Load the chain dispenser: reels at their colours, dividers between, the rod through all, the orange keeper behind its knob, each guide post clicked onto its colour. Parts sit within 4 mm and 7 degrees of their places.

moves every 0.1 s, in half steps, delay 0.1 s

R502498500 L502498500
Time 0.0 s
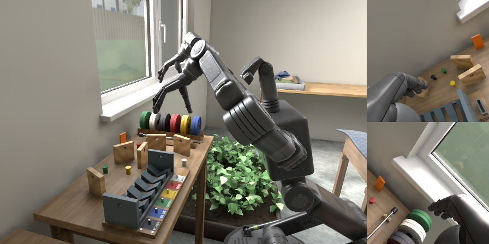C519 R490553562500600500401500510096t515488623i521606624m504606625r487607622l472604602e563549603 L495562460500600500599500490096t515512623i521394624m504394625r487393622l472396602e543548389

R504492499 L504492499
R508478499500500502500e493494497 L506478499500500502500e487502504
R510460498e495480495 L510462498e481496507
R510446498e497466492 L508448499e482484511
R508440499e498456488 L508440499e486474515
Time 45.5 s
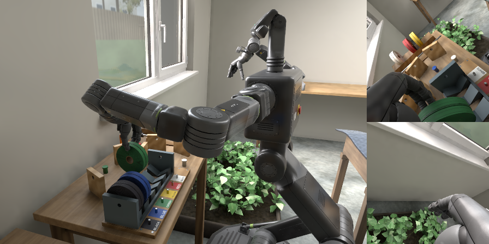C519 R586558633500600500442500582096t515488623i521606624m504606625r487607622l472604602e666553610 L463585434500600509465508407026t515474624i524434625m506434626r490457555l478458551e519551378

L494502504
hold
hold
hold
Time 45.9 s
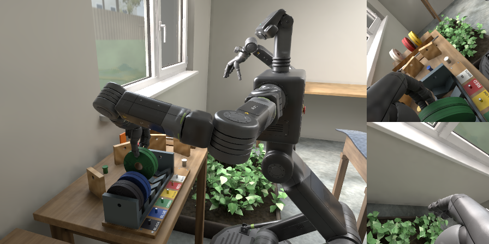C519 R581558632500600500438500579096t515488623i521606624m504606625r487607622l472604602e662552613 L468585426499600509470508405026t515474624i524434625m506434626r490457555l478458551e527551373

hold
hold
hold
hold
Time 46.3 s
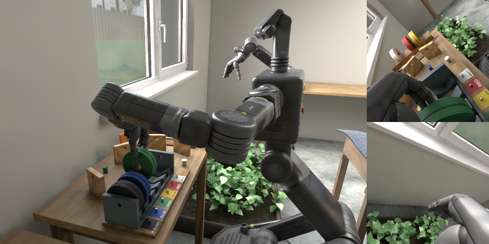C519 R581558631500600500438500579096t515488623i521606624m504606625r487607622l472604602e662553613 L469585426499600509470508405026t515474624i524434625m506434626r490457555l478458551e528551373

hold
L498520502498498500500
L500542502
L500560502496498500500
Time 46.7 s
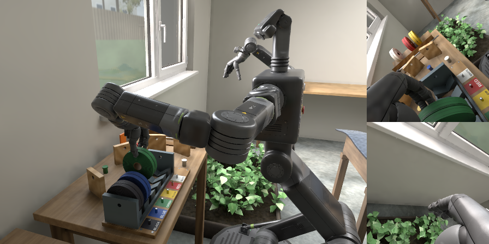C519 R581558631500600500438500579096t515488623i521606624m504606625r487607622l472604602e662553613 L468588426499600508470507405026t515474624i524434625m506434626r490457555l478458551e528551372

L500560502
L498550502498498502500
L500538500
L500520500
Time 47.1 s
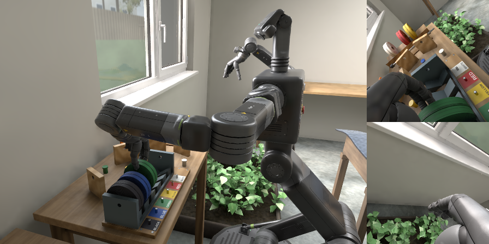C519 R581558631500600500438500579096t515488623i521606624m504606625r487607622l472604602e662553613 L468598426499600506471506404026t515474624i524434625m506434626r490457555l478458551e529551372

hold
hold
L498500502t501490498i499506499m500505498
L498502502t500497499i500502499m500502499
Lt500501500i500499500m500499500
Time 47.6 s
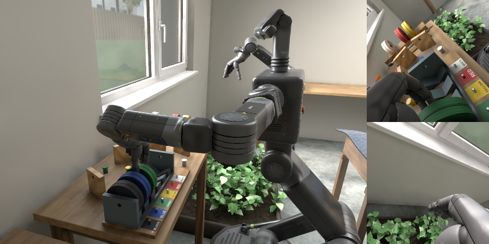C519 R581558631500600500438500579096t515488623i521606624m504606625r487607622l472604602e662553613 L468600426498600506472506404026t515475624i524434626m506434625r490457555l478458551e529551372

Lt500501500i500498500m500498500
Lt500501500i500498500m500498500
Lt500502500i500497500m500497500
Lt500503500m500497500
L500486502i500498500
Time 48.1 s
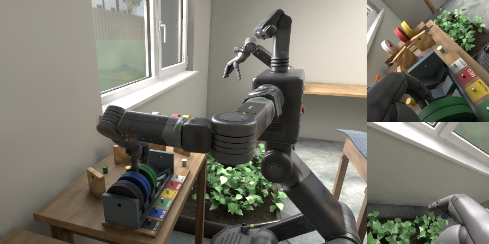C519 R581558631500600500438500579096t515488623i521606624m504606625r487607622l472604602e662553613 L468601426498600506472506404031t515477624i524431625m506431625r490457555l478458551e529551372

L500462502
L507448524500494500500
L516450557500482500500t500499500i500499500m500499500r500502504l500502504
L525466591500470498500r500501503l500501503
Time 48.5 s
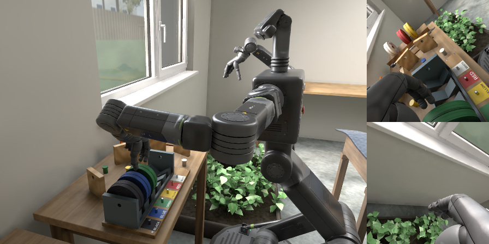C519 R581558631500600500438500579096t515488623i521606624m504606625r487607622l472604602e662553613 L469595427498600506473506404035t515479624i524430625m506429625r490457555l478458551e529551372

L530482611500464500500r500502506l501502506
L532494619500462500500r500501504l501500503
L534500621500462500500l500500503
L534502621502462500500r500500502l500500502
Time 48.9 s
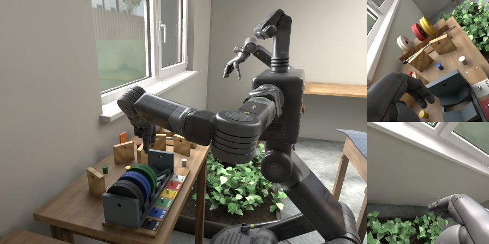C519 R581558631500600500438500579096t515488623i521606624m504606625r487607622l472604602e662553613 L474591446497600505494505400035t515478624i524429625m506428625r490460562l479460556e530551372

L534502621502462500500r500500502
L532502621502462500500r500500502
L532500619500462498500r500500502l500500501e432512548
L532500619500462498500r500500502e420514567
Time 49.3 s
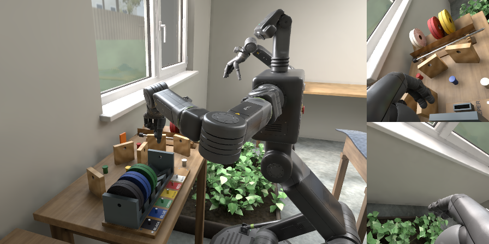C519 R581558631500600500438500579096t515488623i521606624m504606625r487607622l472604602e662553613 L481591469496600504519505402035t515478624i524429625m506428625r490460564l478460558e522553376

L532500619500460500500e413514583
L532502617502460500500l501501501
L532500619502460500500
L532500617500460500500
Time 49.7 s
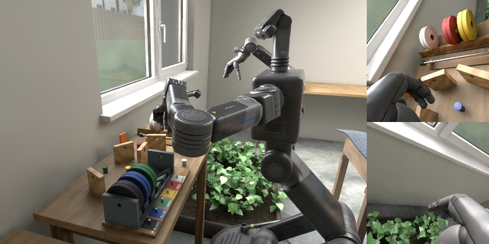C519 R581558632500600500438500579096t515488623i521606624m504606625r487607622l472604602e662553613 L488592492495600502543504410035t515478624i524429625m506428625r490460566l478460559e506556391

L532500619500460500500
L532502617500462500500e438504664
L534502617500462500500e454498668
L534500617500462500500e472494673
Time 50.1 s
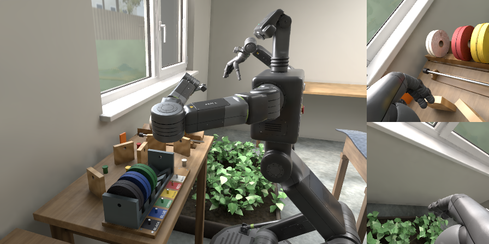C519 R581558632500600500438500579096t515488623i521606624m504606625r487607622l472604602e662553613 L494592515495600501564504424035t515478624i524429625m506428625r490460566l479461560e491558420

L534500617500462500500e492494674
L534500617500462500500e508494670
L536500615500462500500e524490661
L536500615500462500500e536470653
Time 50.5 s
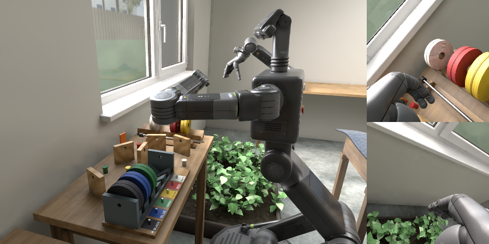C519 R581558632500600500438500579096t515488623i521606624m504606625r487607622l472604602e662553613 L501593541495600499584503445035t515478624i524429625m506428625r490460566l479461560e489557461

L534500611500464500500e547450640
L529500595500470502500e550450616
L523498573502476502500e545464586
L514498546502484500500e534476557
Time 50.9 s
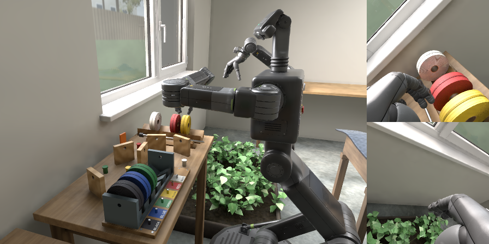C519 R581559632500600500438500579096t515488623i521606624m504606625r487607622l472604602e662553613 L507593560496600497593503464035t515478624i524429625m506428625r490460566l479461560e496550481

L505498518
L500498502
L500500498
hold
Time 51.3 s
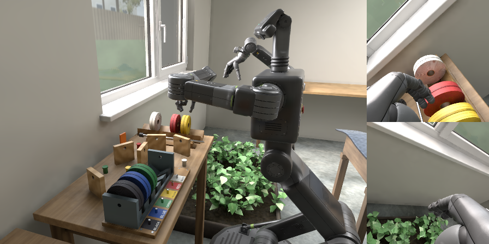C519 R581558632500600500438500578096t515488623i521606624m504606625r487607622l472604602e662552613 L509593566496600497596503471035t515478624i524429625m506428625r490460566l479461560e500547487

L500502500
L502516498
L502534496500502500500
L500542496
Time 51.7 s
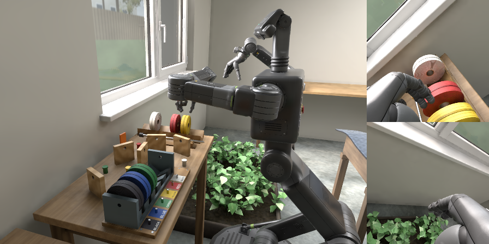C519 R581558632500600500438500579096t515488623i521606624m504606625r487607622l472604602e662552613 L509594566496600497595503470035t515478624i524429625m506428625r490460566l479461560e500548488

L498538496
L500524498
hold
hold
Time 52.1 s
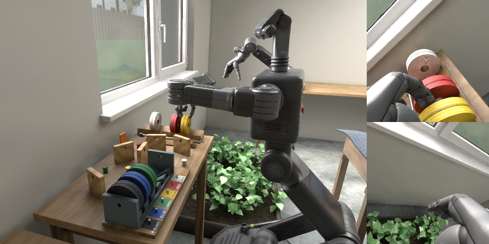C519 R581558632500600500438500579096t515488623i521606624m504606625r487607622l472604602e662552613 L509602566496600497595503470035t515478624i524429625m506428625r490460566l479461560e500552487

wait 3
L500496496
L500496494
hold
hold
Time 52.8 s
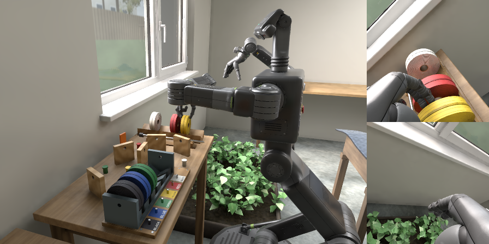C519 R581558632500600500438500579096t515488623i521606624m504606625r487607622l472604602e662552613 L509601566496600497595503470035t515478624i524429625m506428625r490460566l479461560e500552487

hold
Lt500498500i500503500m500503500
Lt500496500i500505500m500505500
Lt500496500i500505500m500505500
Lt500496500i500506500m500505500
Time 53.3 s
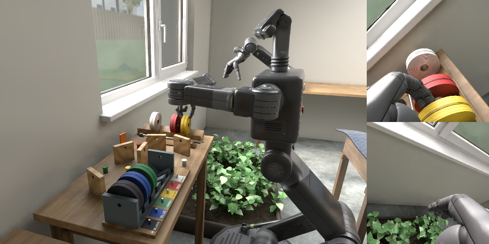C519 R581558632500600500438500579096t515488623i521606624m504606625r487607622l472604602e662552613 L509601565496600497595503470029t515476624i524432626m506432626r490460566l479461560e500552487

Lt500501500i500501500m500503500
Lt501496499i499502499m500502499l500500499
Lt501490498i499504499m500503498r500500497l500500498
Lt501485497i499506499m500505498l501500497
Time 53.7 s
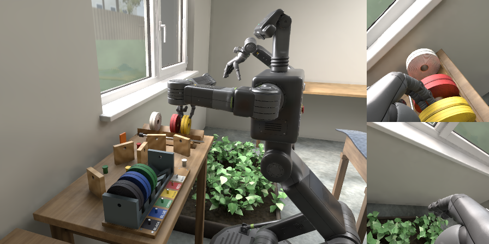C519 R581558632500600500438500579096t515488623i521606624m504606625r487607622l472604602e662552613 L509601565496600497595503470028t515476624i524434626m506434626r490460566l479461560e500552487

Lt501487497i499506498r500500497
Lt501487497i499508498m500507498r500500497l501499497
Lr500500497
Lr500500497l500500498
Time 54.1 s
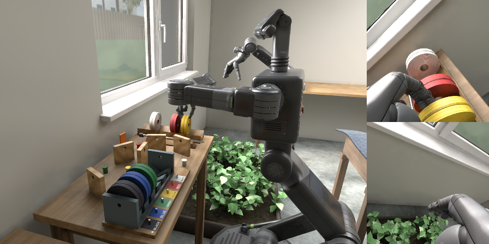C519 R581558632500600500438500579096t515488623i521606624m504606625r487607622l472604602e662552613 L509601565496600497595503470026t515474624i523434625m506434625r490460562l479461556e500552487

Lr500500497l500500498
hold
L500486498r500499498l500499498
L500462496
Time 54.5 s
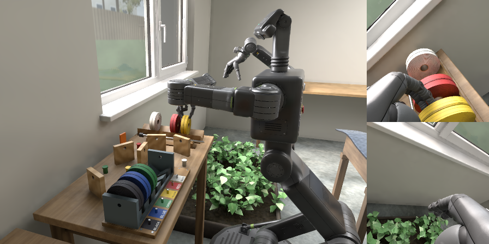C519 R581558632500600500438500579096t515488623i521606624m504606625r487607622l472604602e662552613 L509601565496600497595503470026t515474624i524434626m507434625r491460559l479460553e500552487

L497432486500504500500e496460492
L491408468500510500500r499499498l500499499e485448471
L484410441500520500500e470452437
L475430411500530500500e456466400
